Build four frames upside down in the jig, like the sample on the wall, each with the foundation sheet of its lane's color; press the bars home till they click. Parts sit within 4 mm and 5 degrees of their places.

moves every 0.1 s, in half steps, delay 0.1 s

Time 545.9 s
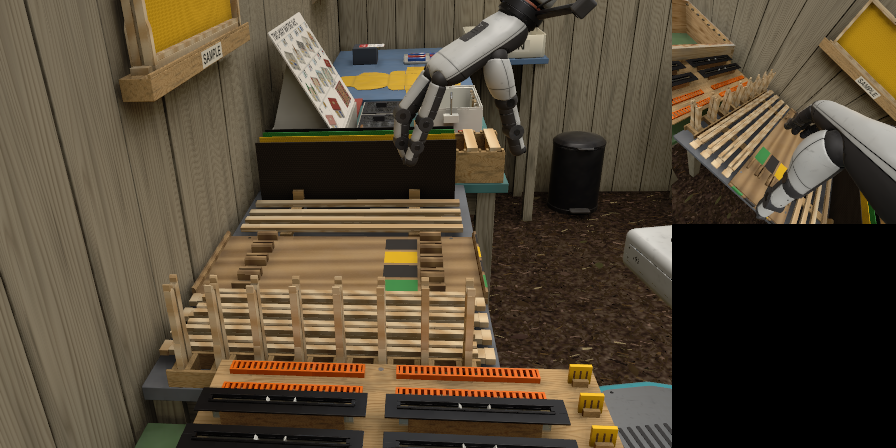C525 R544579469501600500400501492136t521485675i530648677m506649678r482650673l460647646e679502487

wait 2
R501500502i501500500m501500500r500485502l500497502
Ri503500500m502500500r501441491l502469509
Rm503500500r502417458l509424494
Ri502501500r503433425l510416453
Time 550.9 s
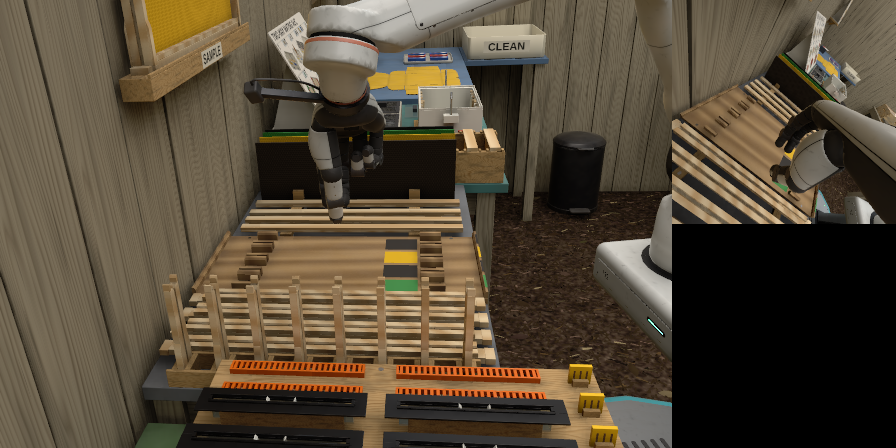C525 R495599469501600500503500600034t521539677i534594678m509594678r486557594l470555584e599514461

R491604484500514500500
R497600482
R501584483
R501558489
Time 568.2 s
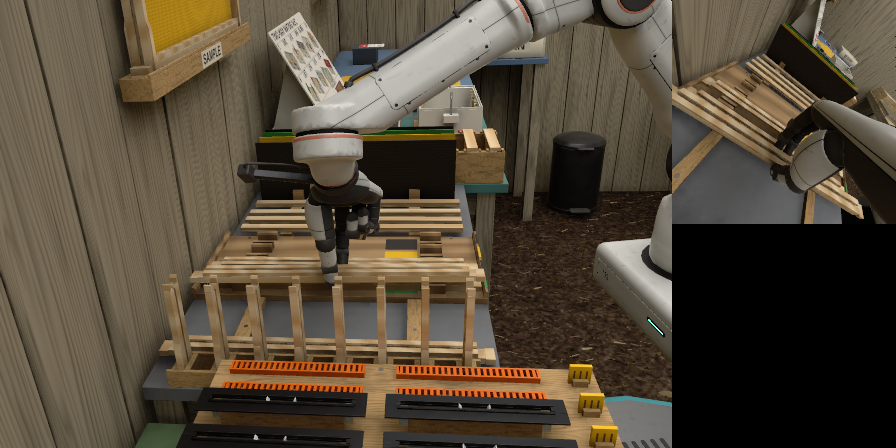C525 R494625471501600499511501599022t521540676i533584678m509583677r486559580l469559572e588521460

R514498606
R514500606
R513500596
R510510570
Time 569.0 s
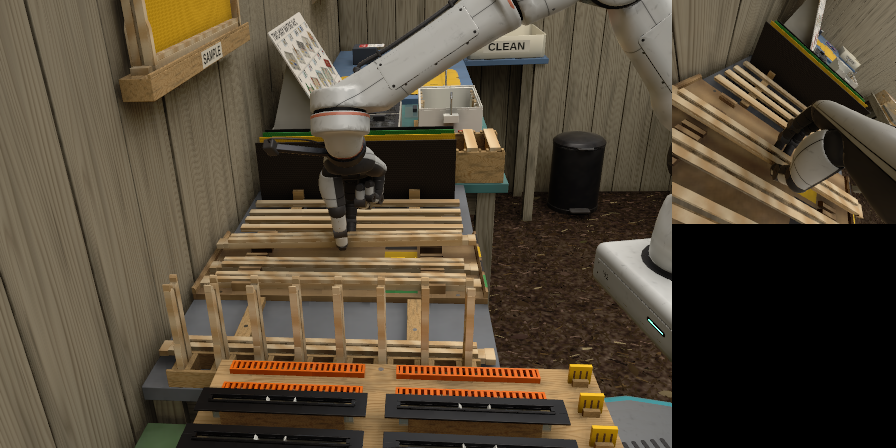C525 R498628505501600499512501599022t521541677i533584678m509584677r485561579l469559572e592517473

hold
hold
hold
R502500499
R501500498
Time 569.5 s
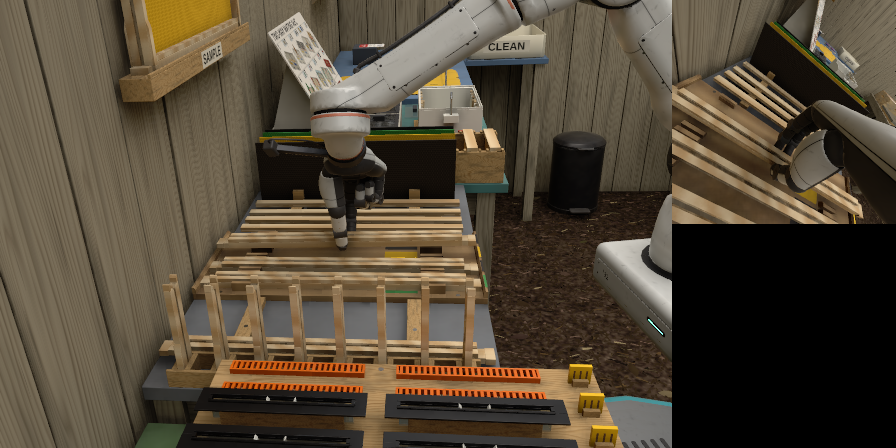C525 R498628505501600499512500599022t521541677i533584678m509584677r485561579l469559572e592517472

hold
hold
hold
R502504499499500502500
R504510499497500505500
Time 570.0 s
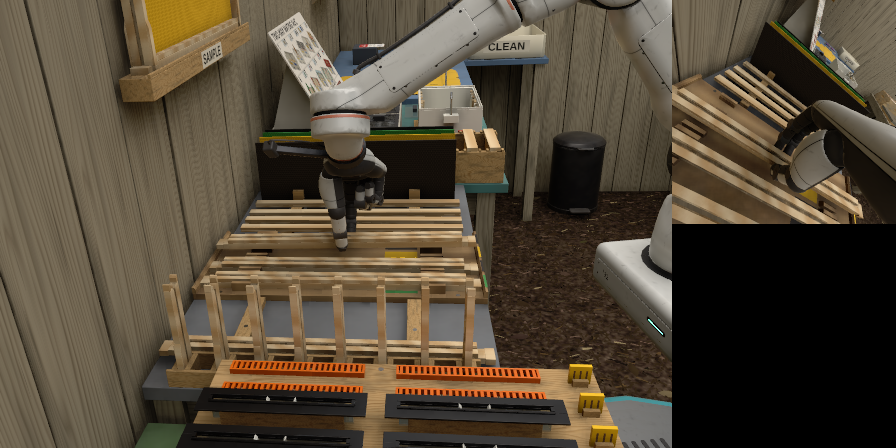C525 R498628505501600500512500599022t521541677i533584678m509584677r485561579l469559572e591518472

R504516499
R502516499
R502518499
R502516499
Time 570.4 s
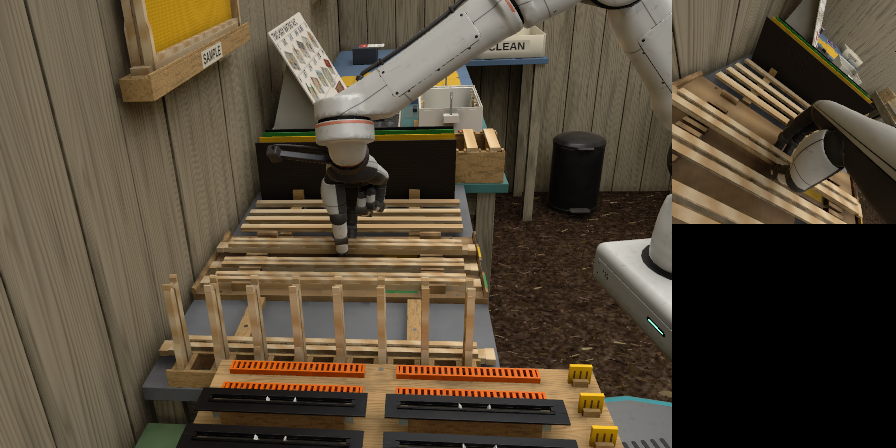C525 R498632504499600498512502599022t521541677i533584678m509584677r485561579l469559572e591518472

R502510499
hold
hold
Rt500509498i499495499m499496499
Rt499500500i500499500m500499500
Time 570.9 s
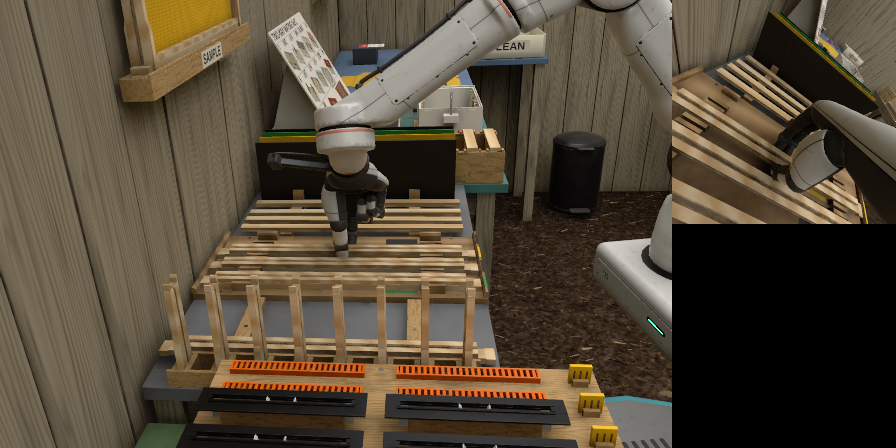C525 R498634504499600498512502599023t521540677i533584678m509584678r485561579l469559572e590518472

Rt500499500i500501500m500501500
Rt500499500i500502500m500502500
Rt500499500i500503500m500503500
Rt500499500
Rt500498500i500502500
Rt500499500i500502500
R502482499t500497500i500506500m500505500r500499502l500499502
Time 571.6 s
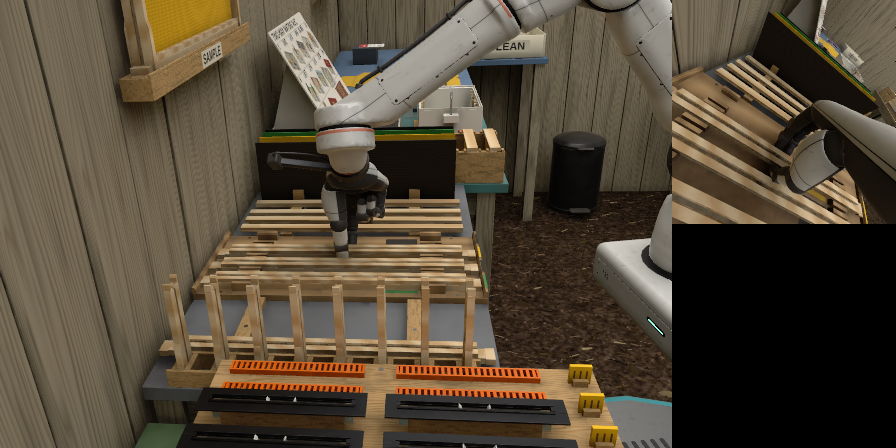C525 R498634504499600498512502599028t521537677i533587678m509587678r485561579l469559572e590518472

R501452496t501497500i500507500m500509500r501496504l499499502
R498444471496498501500t501499500m500506500r501498508l500497507
R497468430492500500500t500503499r501499506l500499504
R492490400490500501500t500504500r500500504l502498507
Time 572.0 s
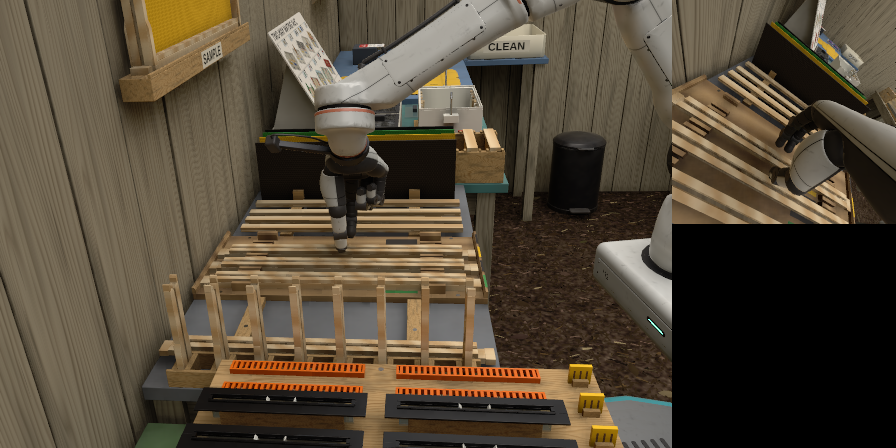C525 R498626500498600496511504599038t521535677i533594678m509594678r486558586l468557577e593516472

R491502390490500501500r499500503l502499506
R493502390487500499500r499500503l502498504
R494502391487500499500r500500503l500500502
R492504392487498499500r500500503l500500501
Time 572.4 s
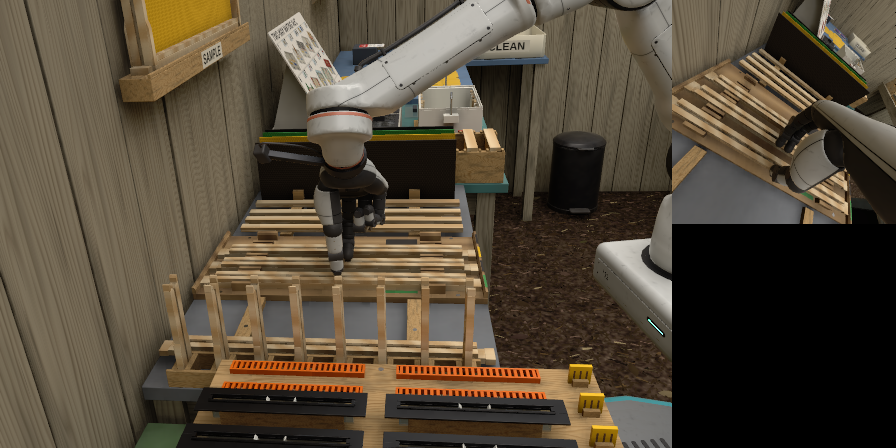C525 R496626476498599489512511599034t522539677i533594678m509594678r486557590l470555583e592517465

R491506390485498500500r500500503l500500501
R492502392486500502500
R493502394488500501500
R494502406488500501500
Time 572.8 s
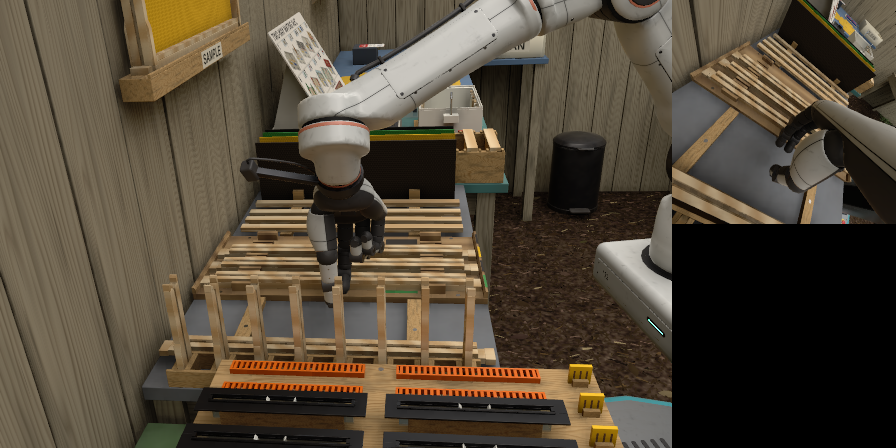C525 R493627452498598481511519598034t522539677i533594678m509594678r486557593l469555584e590520458

R494502429490500501500
R496500457
R499500484
hold
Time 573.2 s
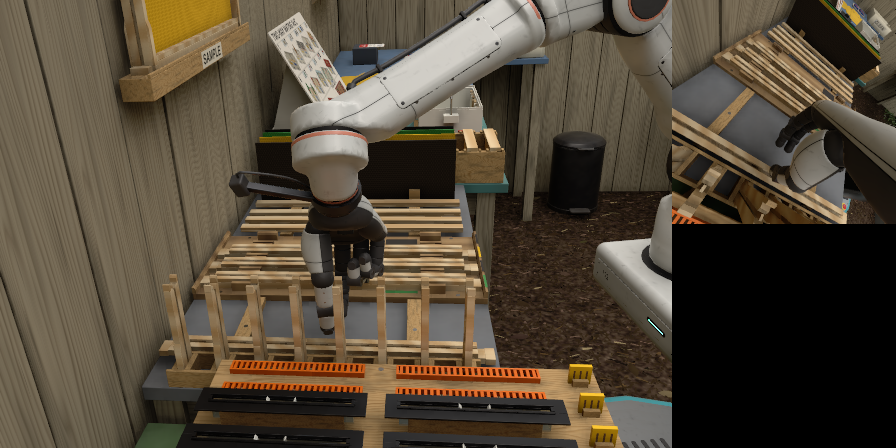C525 R492628438497597477512523597034t522539677i533594678m509594678r486557594l469555584e588523453

hold
hold
R502498501
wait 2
R503496503
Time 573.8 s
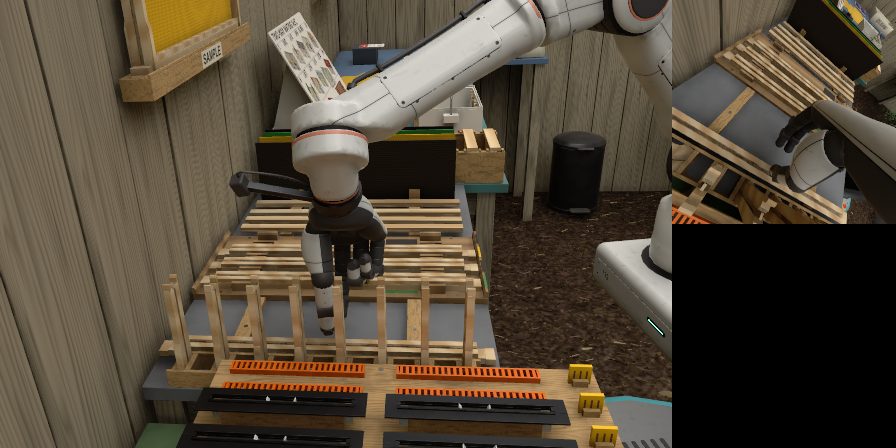C525 R492628438497597476511524596034t522539677i533594678m509594678r486557594l469555584e588523453

hold
hold
R501500502
R501502502
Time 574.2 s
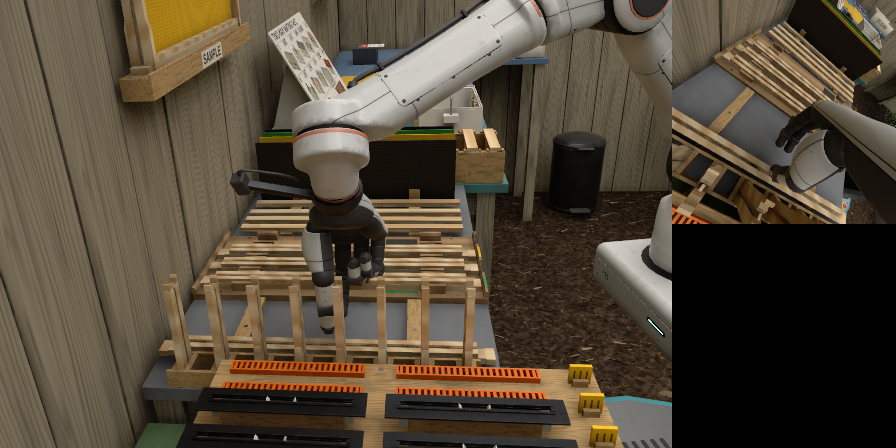C525 R492627438497597476511524596034t522539677i533594678m509594678r486557594l469555584e588523453

R498516501499500498500
R498528501
R499526502
R502514508504500501500
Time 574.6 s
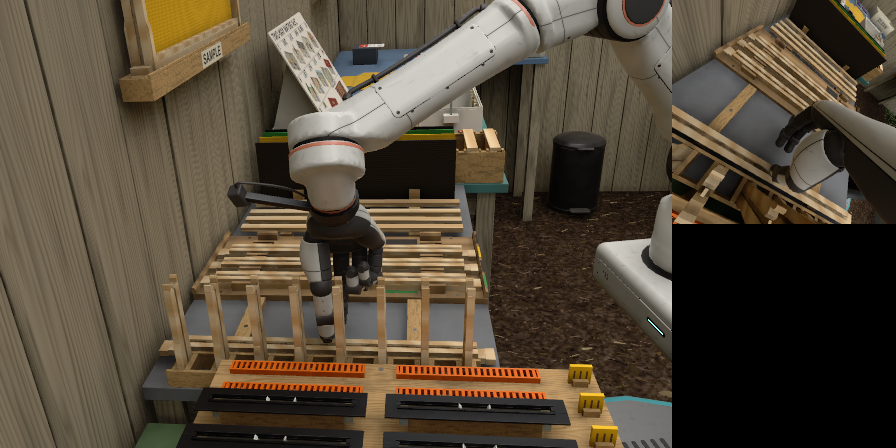C525 R492632438498597476512524596034t522539677i533594678m509594678r486557594l469555584e586525453

R503502518510500499500
R505502524516500498500
R506500529518500497500
R506500529518500499500t501506499
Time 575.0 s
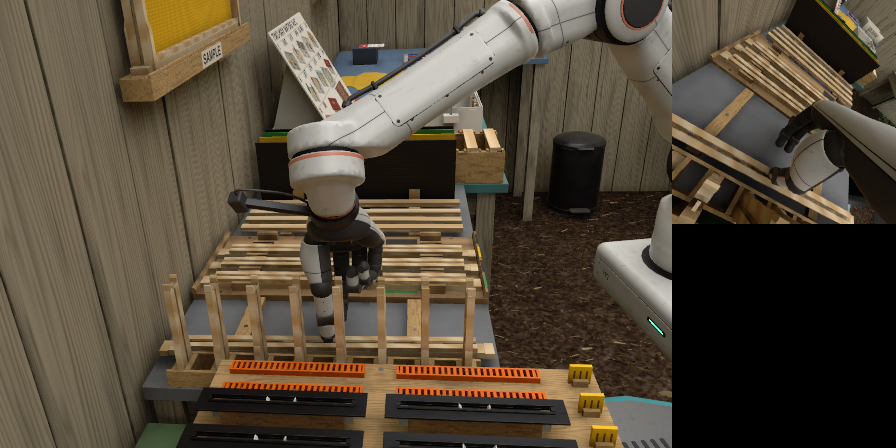C525 R492632442499599483511517598040t521534677i533594678m509594678r486557594l469555584e585526452

R505500526516498499500t501508498
R503498518514496498500
R501498510510492497500t501508498
R499496504506490500500t500505499
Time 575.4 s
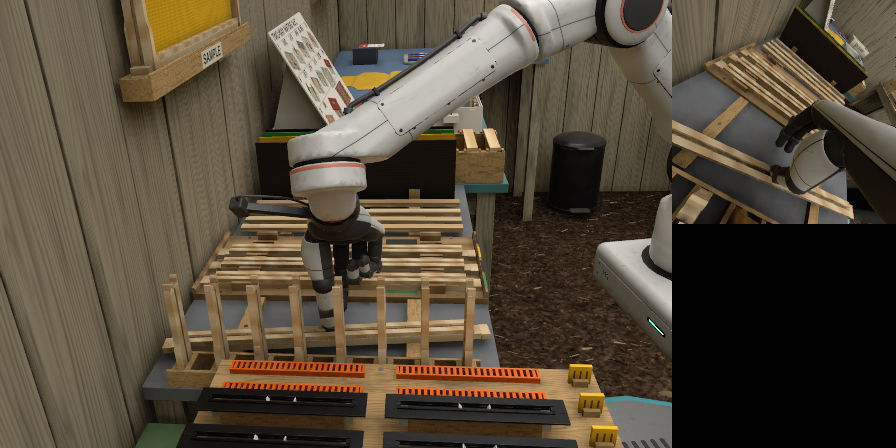C525 R492631447500600493510507599034t521539676i533594678m509594678r486557594l469555584e585526451

R501492502504488501500t500504500
R499490498504488501500
R497490488504492501500t500499501
R497492476506494500500t500496501
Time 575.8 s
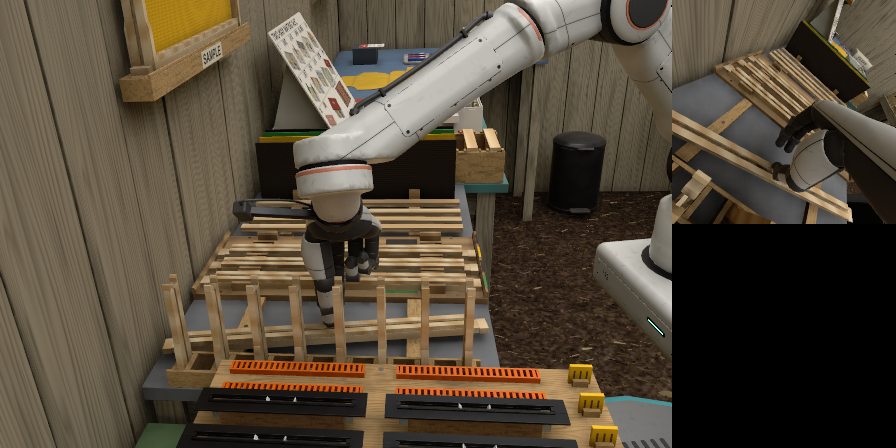C525 R492630447501600496501504600030t522543676i533594678m509594678r486557594l469555584e586526451

R498494463506496500500
R499496459504498501500t500497500
R501496473502500499500
hold
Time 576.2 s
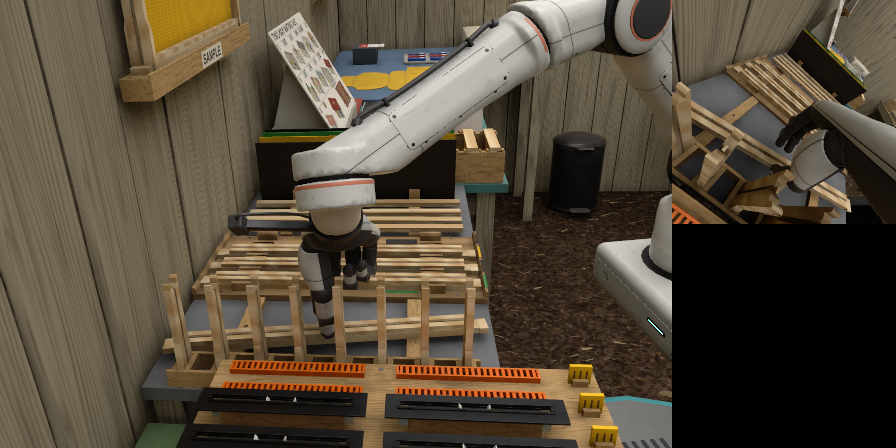C525 R491629439501600500499500600034t521539676i533594678m509594678r486557594l469555584e585528447

R501498502
hold
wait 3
R501498504
hold
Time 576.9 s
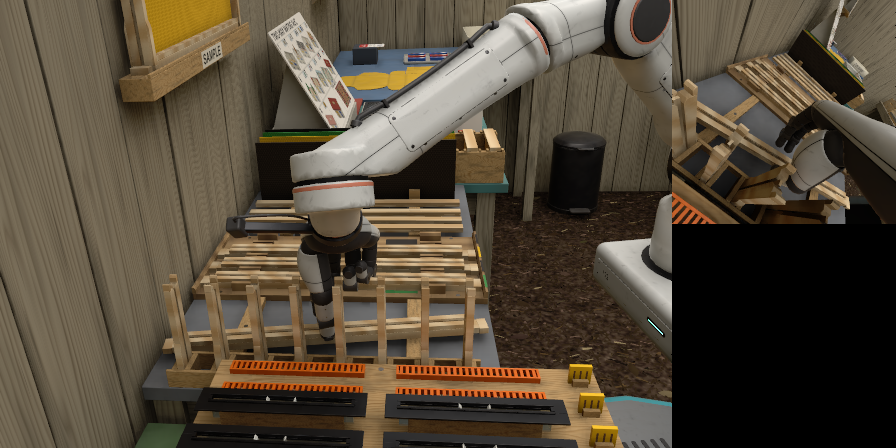C525 R491629438501600500499500600034t521539676i533594678m509594678r486557594l469555584e585529446

hold
hold
R499510504501498502500
R498520507502496501500
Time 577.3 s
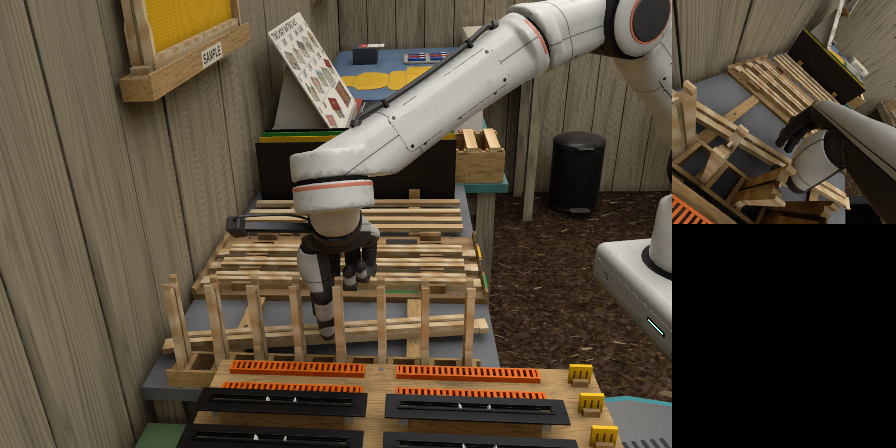C525 R491629439501600500499500600034t521539676i533594678m509594678r486557594l469555584e585529446

R498522507
R499516502t500502500i500499500m500498500
R501510502t500504500i500496500m500496500
R502504501t500504500m500496500
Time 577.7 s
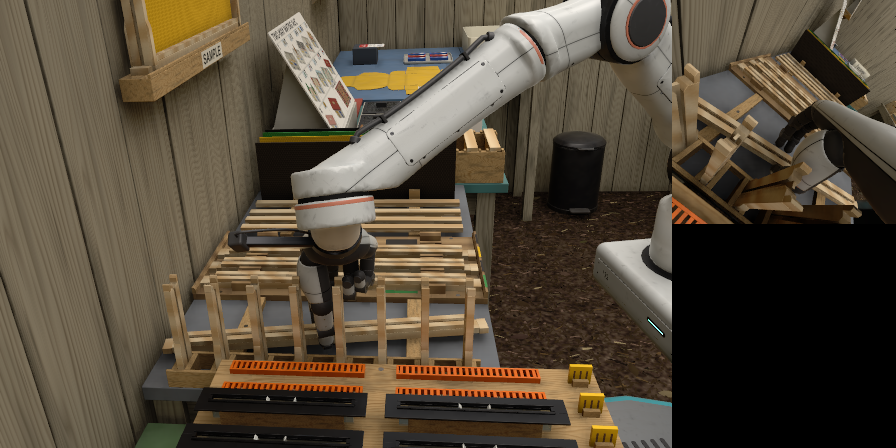C525 R490634440501600501497499600032t521540676i533594678m509593678r486557594l469555584e583530445

R502500501t500504500i500496500m500496500
Rt500503500i500496500m500496500
Rt500498500i500496500m500499500
Rt500502500i500500499m500499500
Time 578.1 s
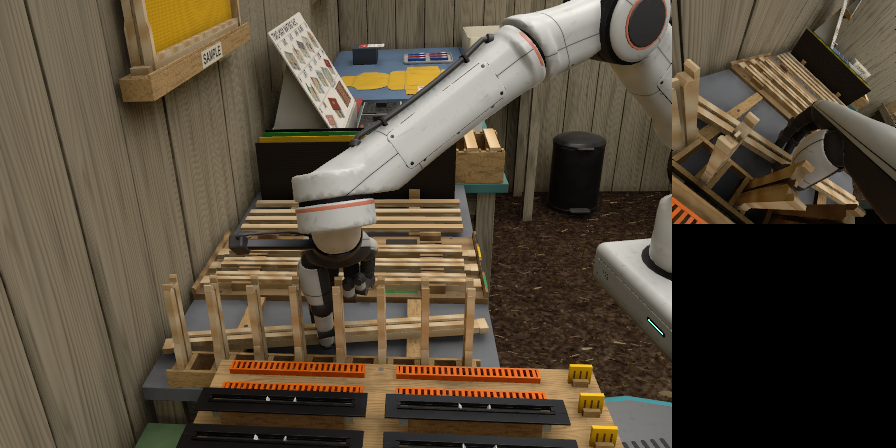C525 R490634439501600501497499600025t522543677i533589678m509589678r486557594l469555584e583530445

Rt501511497i500498499m500496498r500500497l501501498
Rt501518495i499495498m499493497r500500496l501501496
Rt501518495i499493498m499492497r500500496
Ri499492498m499491497r500500496l501501496
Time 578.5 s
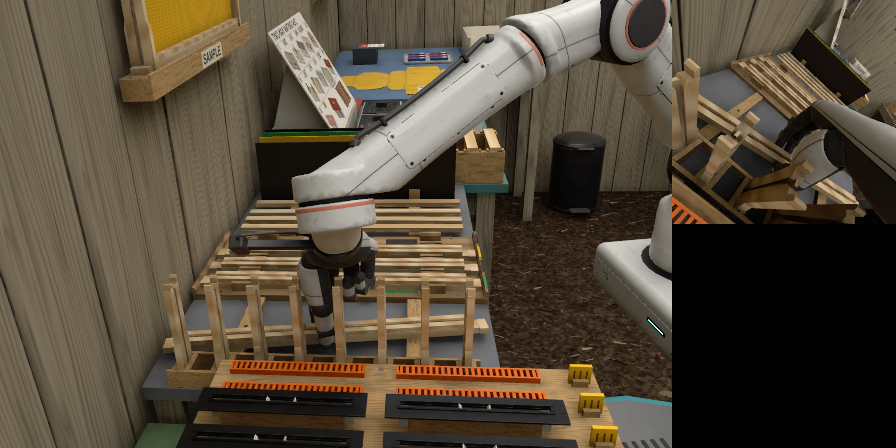C525 R490634439501600501497499600022t522545676i533589677m509589678r486557590l470556581e583530445

Rr500500496l501501497
Rr500501496l501501497
R501494504r500501496l500501497
R501474504
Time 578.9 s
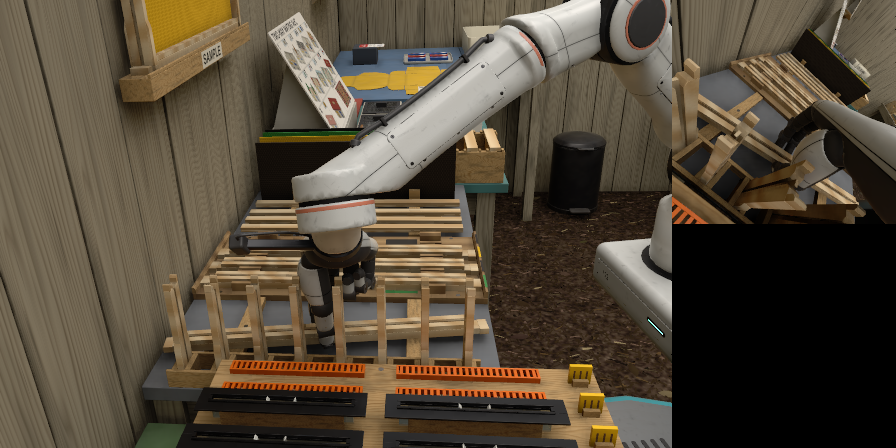C525 R490634440501600501497499600022t522545676i534588678m509588678r486558585l470558577e583530445

R503452512r500501496l500501497
R506450542501502502500
R509466574500504500500r499501497l500501497
R512482594500506500500
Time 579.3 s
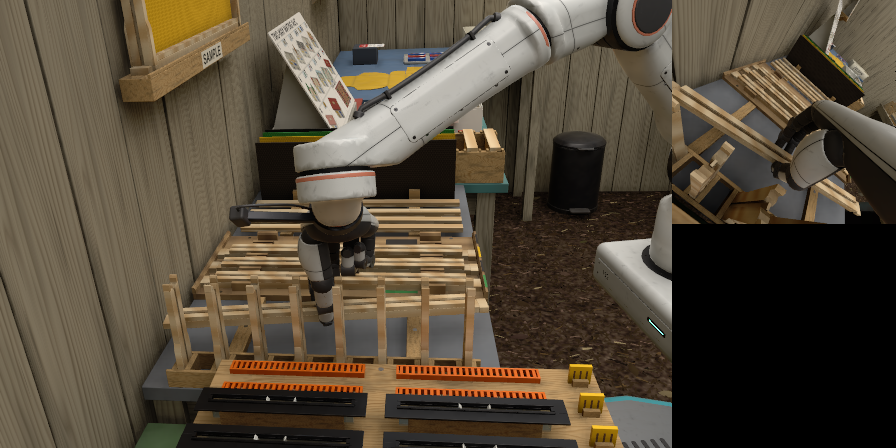C525 R491626446500600501498499600022t522545676i534588678m509588678r486559581l469559574e586527448

R513492598500506500500r499502498
R513498604500506500500
R513498602502506499500
R512496601502506499500
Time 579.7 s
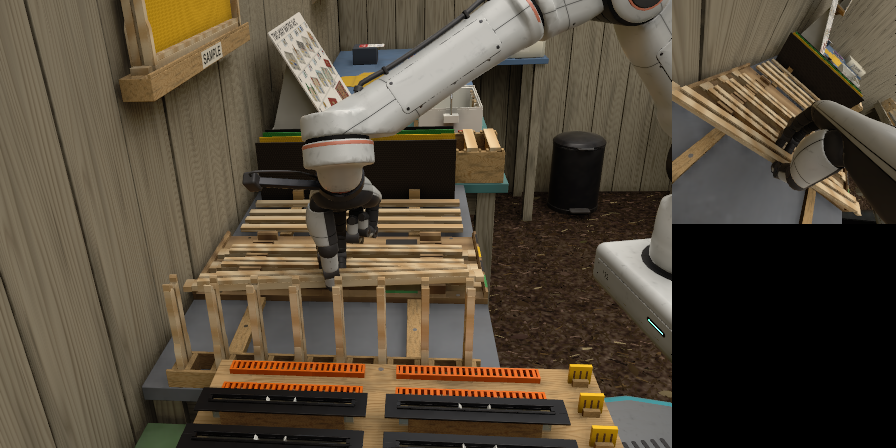C525 R493625467500600500502500600022t522545676i534588678m509588678r485560579l469559572e589521457

R513496598502506499500
R515496602502506499500
R513496602502506501500
R513496602502506501500
